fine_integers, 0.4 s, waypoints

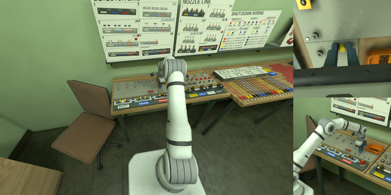R 727 -106 4, 1 0 -100, 100 5 1, 17. Camera 3 138 627, 69 -11 -72, -15 -99 0
72739,-10615,418,21634,22689,61,1715

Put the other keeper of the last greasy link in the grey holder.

72742,-10649,767,21671,22724,5,2788
